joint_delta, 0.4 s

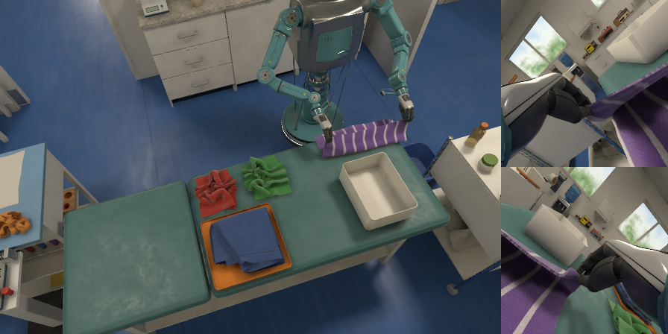R joints 43 41 -67 97 -19 -51 85, 587 -202 799, 47 0 -88, 88 0 47, 1, tips 14 42 123, 21 56 125, 3 59 127. L joints 29 35 -42 93 -15 -41 63, 605 238 799, 48 1 -88, -88 0 -48, 0, tips 15 -44 123, 21 -52 125, 4 -50 124. Torso joints 290. Base. Camera 1551 -802 2253, -54 10 -84, 28 96 -7

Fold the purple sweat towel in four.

R379495522500232498650499t506526487i498480490m501487493 L334442610513195608649500t504475486i499520489m501507496 B500500500
